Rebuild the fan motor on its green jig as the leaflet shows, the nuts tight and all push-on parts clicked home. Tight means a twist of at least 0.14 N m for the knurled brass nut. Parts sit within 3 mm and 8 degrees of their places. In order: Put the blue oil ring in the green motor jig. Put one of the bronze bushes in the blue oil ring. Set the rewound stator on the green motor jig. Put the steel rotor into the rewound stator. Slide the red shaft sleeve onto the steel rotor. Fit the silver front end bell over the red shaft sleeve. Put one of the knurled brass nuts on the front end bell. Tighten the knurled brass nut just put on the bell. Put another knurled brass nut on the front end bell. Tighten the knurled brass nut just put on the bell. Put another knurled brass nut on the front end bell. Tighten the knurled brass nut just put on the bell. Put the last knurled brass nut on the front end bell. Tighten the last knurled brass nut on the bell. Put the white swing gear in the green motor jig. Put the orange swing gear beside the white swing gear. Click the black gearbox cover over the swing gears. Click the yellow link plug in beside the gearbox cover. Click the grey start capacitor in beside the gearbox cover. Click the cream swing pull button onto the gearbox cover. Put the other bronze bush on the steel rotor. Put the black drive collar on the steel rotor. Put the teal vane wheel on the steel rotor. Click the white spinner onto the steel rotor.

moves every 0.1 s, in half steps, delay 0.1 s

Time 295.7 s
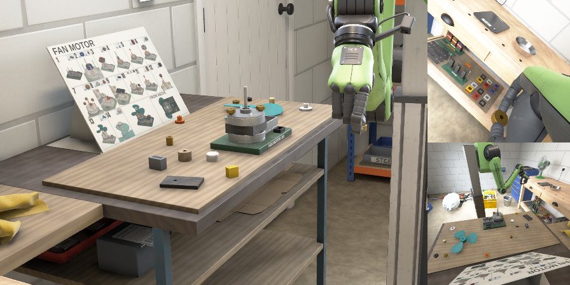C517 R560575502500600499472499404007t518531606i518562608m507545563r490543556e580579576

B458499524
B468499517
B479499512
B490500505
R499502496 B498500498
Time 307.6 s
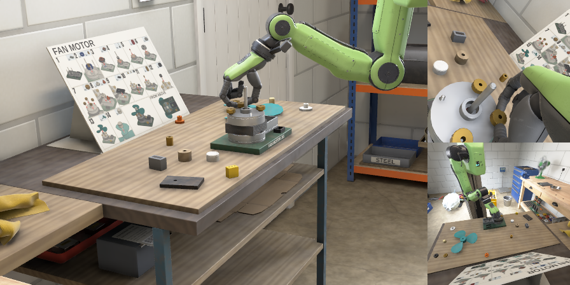C517 R514600647500600500400500490007t515532608i519562609m506544570r490542562e604581655

Rt503498499i499501499
Rt502497500i499504500
Rt501497500
Rt497498500i504502500
Rt491500500i509499500
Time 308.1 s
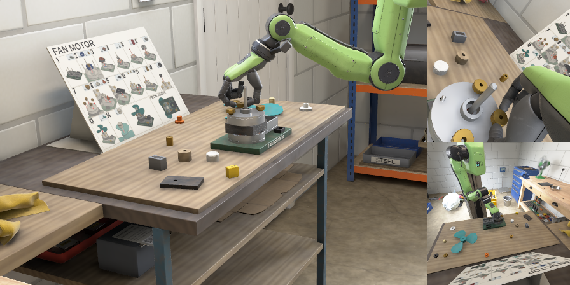C517 R514600646500600500400500490012t518528607i517566609m506544570r490542562e604581655

Rt487502500i512496500
Rt489504500i508495500
Rt496505499i503495499
Rt502506499i498494498
Rt505507499i496493498
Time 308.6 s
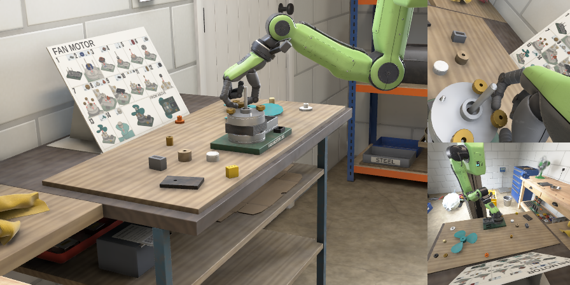C517 R514600647500600500400500490005t505532607i529560608m506544570r490542562e604581655

Rt505505499
Ri497496498
Rt505503499i496496498
Rt506502499i495497498
Rt507502498i495497497
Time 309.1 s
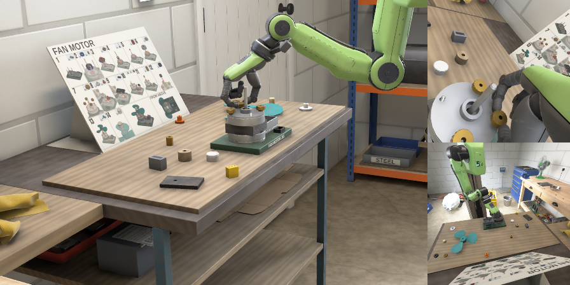C517 R514600647500600500400500490004t509533608i526559609m506544570r490542562e604581655

Rt508503498i495497498
Rt508503498i495496498
Rt507503498i496495498
Rt506504497
Rt503499499i499500499
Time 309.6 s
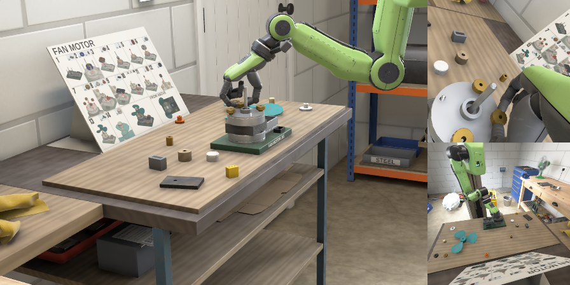C517 R514600647500600500400500490007t517531608i518562609m506544570r490542562e604581655

Rt502498499i499503499
Rt502497499i499504499
Rt498498500i501503500
Rt493499500i507500500
Rt488502500i511497500
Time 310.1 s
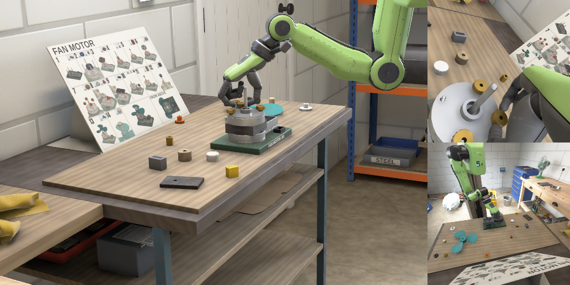C517 R514600646500600500400500490013t516528607i520566608m506544570r490542562e604581655

Rt488503500i511496500
Rt493504500i505495500
Rt499505499i500494499
Rt504507499i496492498
Rt505507499i496493498
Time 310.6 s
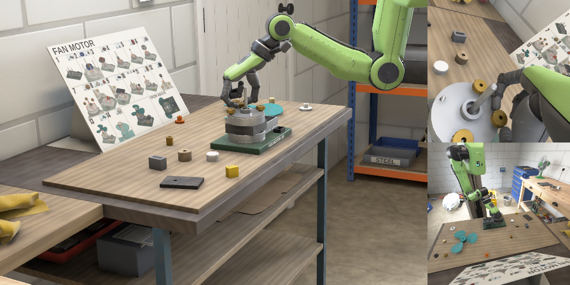C517 R514600647500600500400500490003t506533607i529559608m506544570r490542562e604581655

Rt505504499i496495498
Rt505503499i496496498
Rt506503499i495496498
Rt507503498i495497497
Rt508503498i495497498
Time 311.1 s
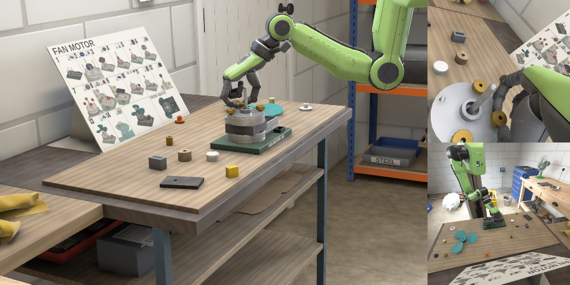C517 R514600647500600500400500490004t509533608i525560609m506544570r490542562e604581655

Rt508503498i495496498
Rt508503498i496495498
Ri497494497
Rt506504497
Rt503498499i499501499
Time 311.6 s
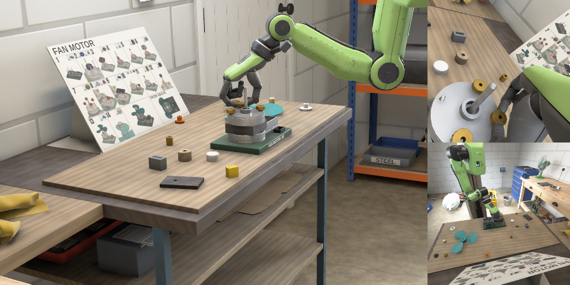C517 R514600647500600500400500490008t517530608i518562609m506544570r490542562e604581655

Rt502497499i499504499
Rt500497500i500504500
Rt495499500i504502500
Rt490501500i510499500
Rt487503500i512496500
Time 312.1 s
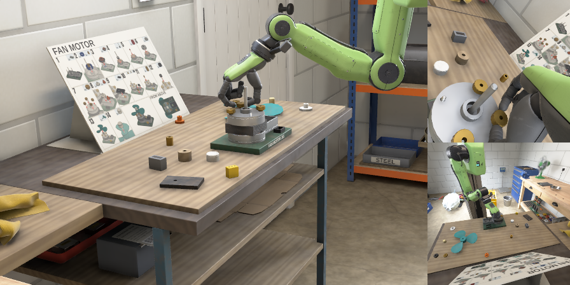C517 R514600646500600500400500490012t514528607i522566608m506544570r490542562e604581655

Rt491504500i508495500
Rt497505499i502494499
Rt502506499i497493498
Rt505507499i496493498
Rt505505500i496495499
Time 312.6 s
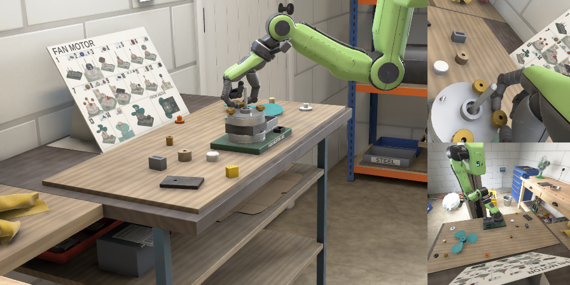C517 R514600647500600500400500490002t507534607i529558608m506544570r490542562e604581655

Rt505503499
Rt505503498i496496498
R500502500t506503498i495496497
Rt507503498i494497497
Rt508503498i495497497
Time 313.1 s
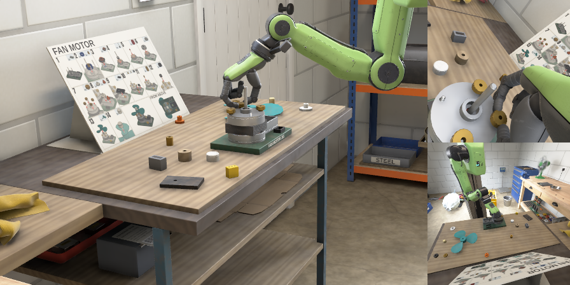C517 R514600647500600500400500490005t510533608i524561609m506544570r490542562e604581655

Rt508503498i495495498
Rt507503498
Rt506504498i498494498
Rt503499499i499500499
Rt502498499i499503499
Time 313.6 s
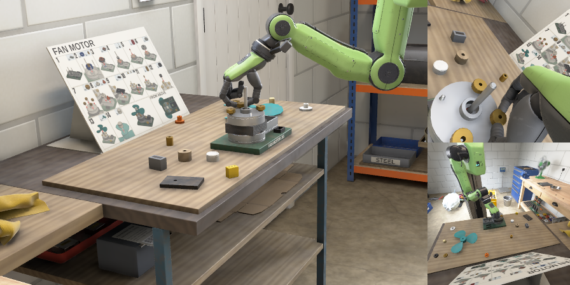C517 R514600647500600500400500490008t517530608i518562609m507544570r490542562e604581655

Rt502497499i500504499
Rt498498500i503503500
Rt492500500i508500500
Rt487502500i511497500
Rt488503500i509495500
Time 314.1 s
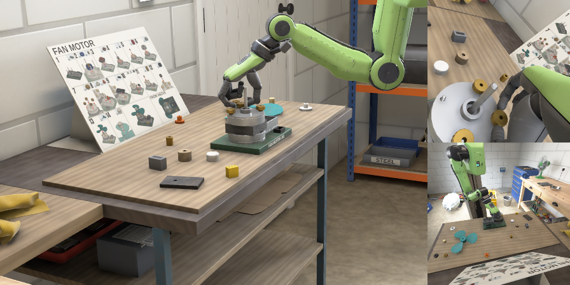C517 R514600647500600500400500490012t513528607i523566608m506544570r490542562e604581655

Rt494504500i504495500
Rt501506499i499494499
Rt505507499i496493498
Rt506505499i496494498
hold
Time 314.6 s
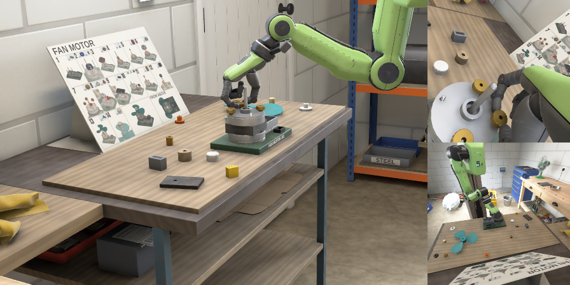C517 R514600647500600500400500490002t507534607i528559608m506544570r490542562e604581655

Rt505503499i497496498
Rt506503499i496496498
Rt507503498i495497497
Rt507503498i494497498
Rt507503498i494496498
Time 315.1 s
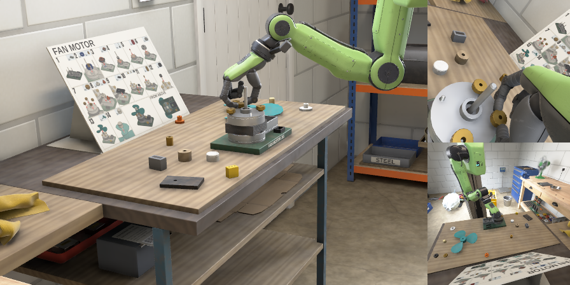C517 R514600647500600500400500490005t512533608i523561609m506544570r490542562e604581655

Rt507503498
Rt507504497i498494497
Rt504499499i499499499
Rt503498499i499502499
Rt502497499i499504499
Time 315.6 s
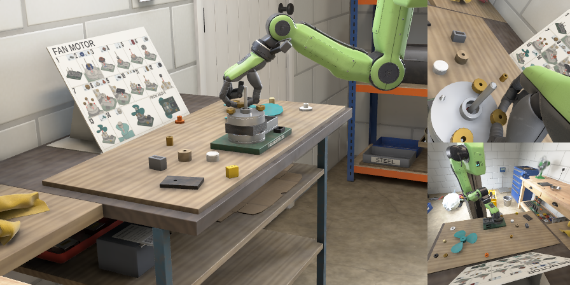C517 R514600647500600500400500490008t518530608i518563609m506544570r490542562e604581655

Rt499498499i500503499
Rt493499500i505501500
Rt488501500i510498500
Rt487503500i511496500
Rt492504500i507495500
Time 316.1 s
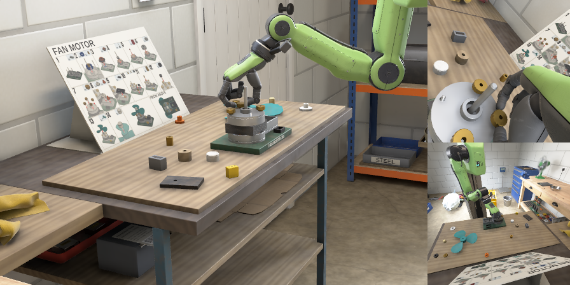C517 R514600647500600500400500490011t510528607i525565608m506544570r490542562e604581655

Rt498505500i501494500
Rt503507500i497493499
Rt505507499i496493498
Rt505504499
Rt505503499i496496498
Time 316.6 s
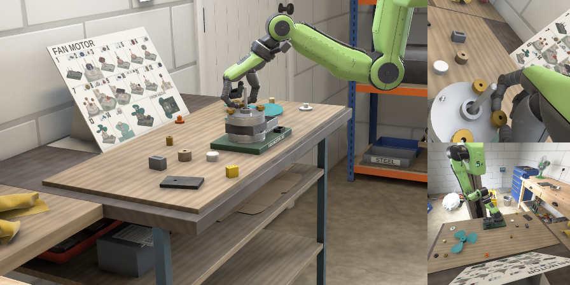C517 R514600647500600500400500490002t507534607i528558608m506544570r490542562e604581655

Rt506502499
Rt507502498i495497497
Rt508503498i495497498
Rt508503497i494496497
Rt508503498i495495498
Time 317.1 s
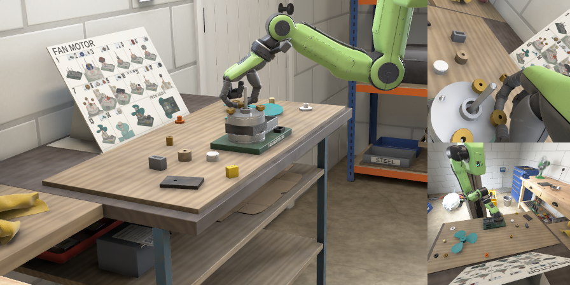C517 R514600647500600500400500490005t512533608i523561609m506544570r490542562e604581655

Rt507503498
hold
Rt503498499i499501499
Rt503497499i499504499
Rt501497499
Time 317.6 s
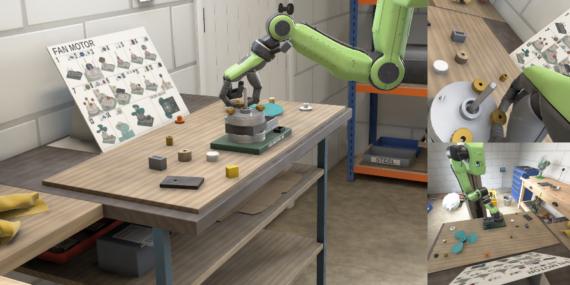C517 R514600647500600500400500490010t518529607i518564608m506544570r490542562e604581655

Rt497499500i504502500
Rt491500500i509499500
Rt487502500i511496500
Rt489503500i508495500
Rt495505500i503495500
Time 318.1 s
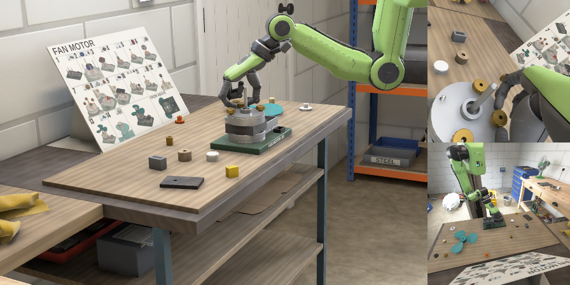C517 R514600647500600500400500490009t506529607i529562608m506544570r490542562e604581655

Rt502507500i499494499
Rt505508499i496493498
Rt505505499
Ri496496498
Rt505503499
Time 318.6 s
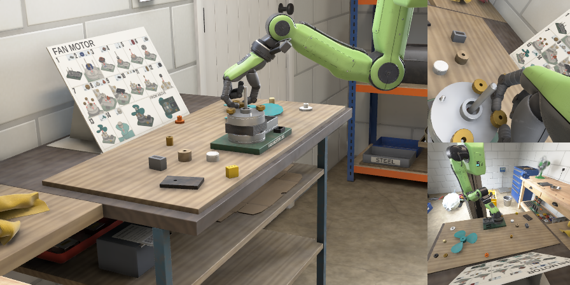C517 R514600647500600500400500490002t508534608i528559609m506544570r490542562e604581655

Rt506502498i495496497
Rt507502498i495497498
Rt508503498i495497498
Rt508503497i495496497
Rt507503497i496495497
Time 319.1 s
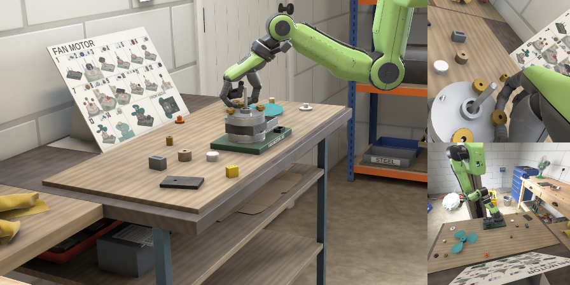C517 R514600647500600500400500490006t514532608i521562609m506544570r490542562e604581655

Rt506504497
Rt503499500i499499500
Rt502498500i499503500
Rt501497499i499504499
Rt498498499i501503499
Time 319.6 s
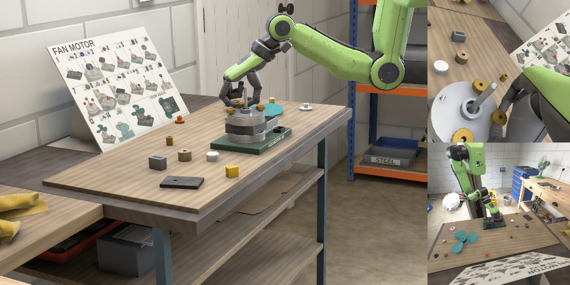C517 R514600647500600500400500490010t519529608i518564609m506544570r490542562e604581655

Rt493499500i507501500
Rt488501500i511497500
Rt488503500i511495500
Rt493504500i506495500
Rt499506499i500494499
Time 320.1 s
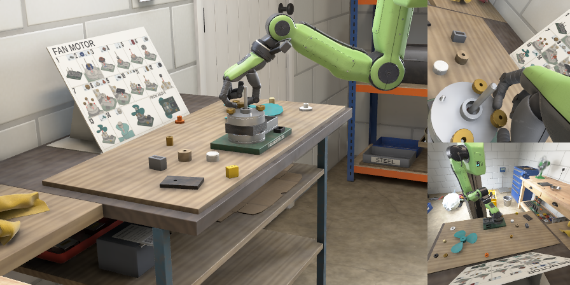C517 R514600647500600500400500490009t506529607i529562608m506544570r490542562e604581655

Rt504507499i496493498
Rt505507499i496493498
Rt505504499i496495498
Rt505503499i496496498
Rt506502499i495496498
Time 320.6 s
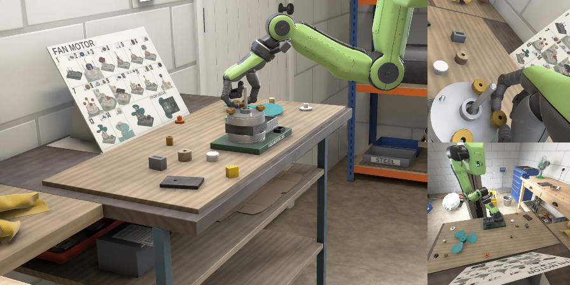C517 R514600647500600500400500490003t508534607i527559608m506544570r490542562e604581655

Rt507503498i495496497
Rt508503498i495496498
Rt508503497i495496497
Rt508503498i495495498
Rt507504498
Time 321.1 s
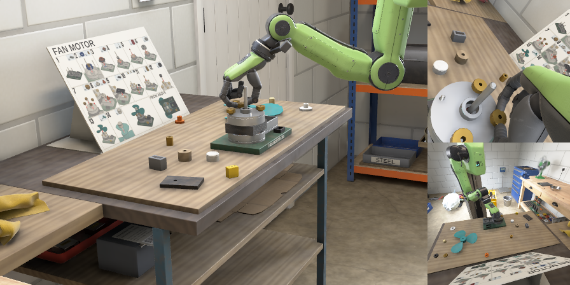C517 R514600647500600500400500490007t515532608i520562609m506544570r490542562e604581655

hold
Rt503498499i500501499
Rt502497499i499504499
Rt500497499i500504499
Rt495499500i504502500
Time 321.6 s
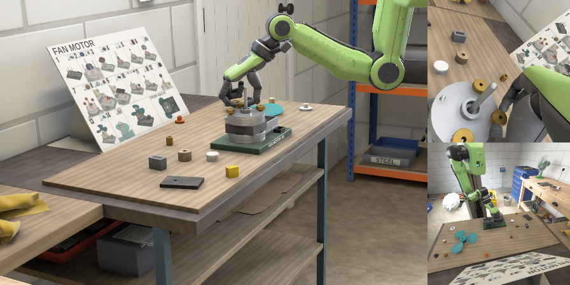C517 R514600647500600500400500490012t519528607i517565608m506544570r490542562e604581655

Rt490501500i510499500
Rt487503500i512496500
Rt491503500i508495500
Rt497505500i502494500
Rt502506499i497493498
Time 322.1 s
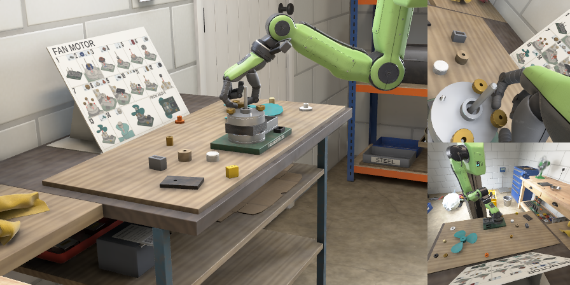C517 R514600647500600500400500490007t505531607i530561608m506544570r490542562e604581655

Rt505508499i496493498
Rt505505499i496495498
R500500500t505503499
Rt505503499i496496498
Rt506502498i495496497
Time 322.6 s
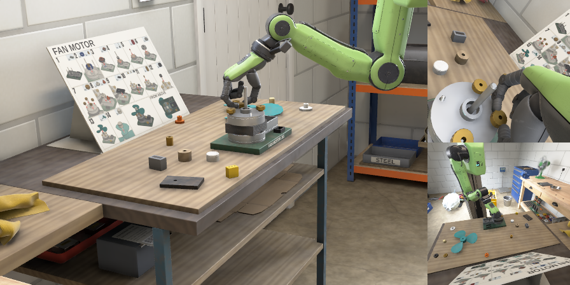C517 R514600647500600500400500490003t508533607i527559609m506544570r490542562e604581655

Rt507503498i495497497
Rt508503498i495496498
Rt508503498i495496498
Rt507503498
Rt506504497
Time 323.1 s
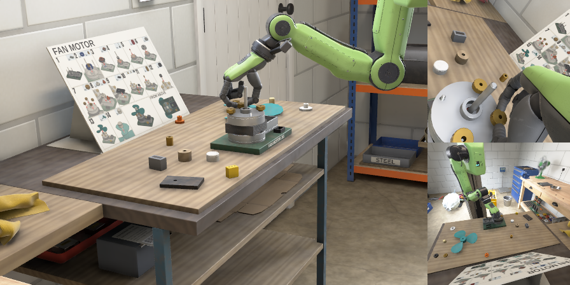C517 R514600647500600500400500490007t516531608i519562609m506544570r490542562e604581655

Rt503499499i499500499
Rt503498499i499503499
Rt502497499i499504499
Rt497498500i502503500
Rt491500500i507500500
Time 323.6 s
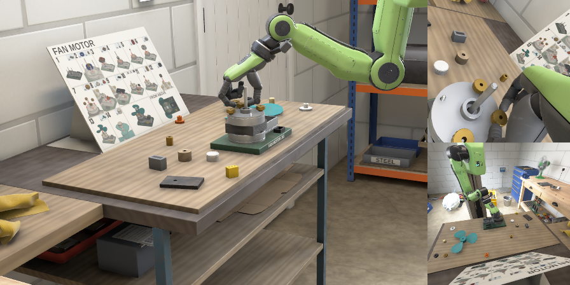C517 R514600646500600500400500490012t519528607i518566608m506544570r490542562e604581655

Rt487502500i511497500
Rt489503500i510495500
Rt495504500i505495500
Rt501506499i500494499
Rt504508499i496493498
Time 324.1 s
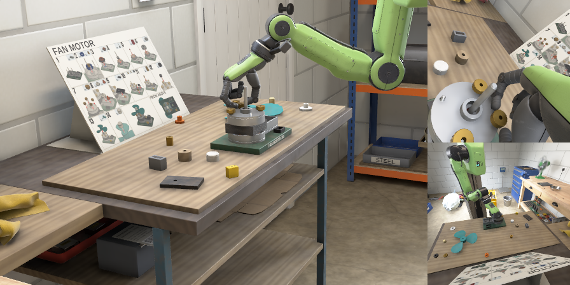C517 R514600647500600500400500490005t506532607i530560608m506544570r490542562e604581655

Rt505506499i496494498
hold
Rt505503499i496496498
Rt506502498i495496498
Rt507502498i494497498
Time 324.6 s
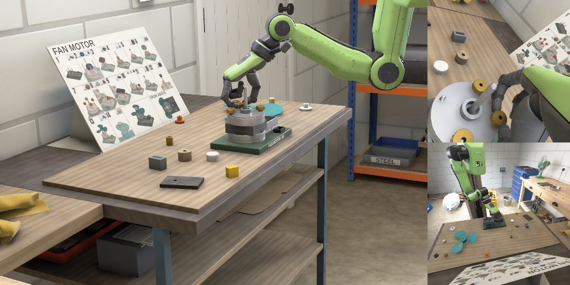C517 R514600647500600500400500490003t508534608i527559609m506544570r490542562e604581655

Rt508503498i495496498
Rt508503497i495496497
Rt508503497i496495497
hold
Rt503499499i498499499
